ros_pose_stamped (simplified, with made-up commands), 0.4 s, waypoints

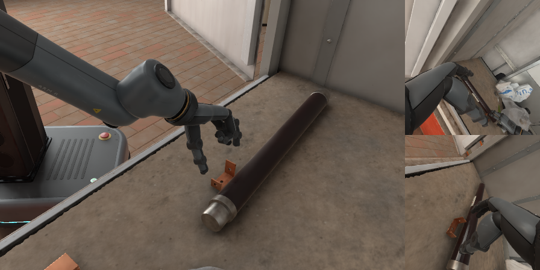R 498 -401 89, 34 -22 -91, 67 74 7, 82, tips 17 -2 124, 28 98 124, 6 97 125, -13 40 67. L 505 51 336, 4 -97 -24, -96 -10 25, 96, tips 17 13 122, 29 -106 124, 6 -107 125, -18 -107 121. Camera 409 -897 520, 9 79 -61, 100 -8 4
right_pose: {position: {x: 0.4979, y: -0.4014, z: 0.0892}, orientation: {x: 0.360, y: 0.910, z: -0.043, w: 0.203}}
right_gripper: {position: 0.0824}
right_thumb: {thumb_x: 0.0165, thumb_y: -0.0016, thumb_z: 0.1236}
right_index: {index_x: 0.0282, index_y: 0.0976, index_z: 0.1245}
right_middle: {middle_x: 0.0056, middle_y: 0.0970, middle_z: 0.1246}
right_ring: {ring_x: -0.0131, ring_y: 0.0401, ring_z: 0.0671}
left_pose: {position: {x: 0.5050, y: 0.0511, z: 0.3360}, orientation: {x: 0.635, y: -0.466, z: 0.384, w: 0.482}}
left_gripper: {position: 0.0960}
left_thumb: {thumb_x: 0.0168, thumb_y: 0.0126, thumb_z: 0.1220}
left_index: {index_x: 0.0291, index_y: -0.1059, index_z: 0.1235}
left_middle: {middle_x: 0.0056, middle_y: -0.1069, middle_z: 0.1246}
left_ring: {ring_x: -0.0180, ring_y: -0.1070, ring_z: 0.1210}

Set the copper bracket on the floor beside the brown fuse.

right_pose: {position: {x: 0.5141, y: -0.3900, z: 0.0509}, orientation: {x: 0.353, y: 0.908, z: -0.059, w: 0.217}}
right_gripper: {position: 0.0782}
right_thumb: {thumb_x: 0.0170, thumb_y: -0.0011, thumb_z: 0.1236}
right_index: {index_x: 0.0282, index_y: 0.0947, index_z: 0.1250}
right_middle: {middle_x: 0.0056, middle_y: 0.0944, middle_z: 0.1246}
right_ring: {ring_x: -0.0130, ring_y: 0.0401, ring_z: 0.0670}
left_pose: {position: {x: 0.5049, y: 0.0514, z: 0.3360}, orientation: {x: 0.635, y: -0.466, z: 0.384, w: 0.482}}
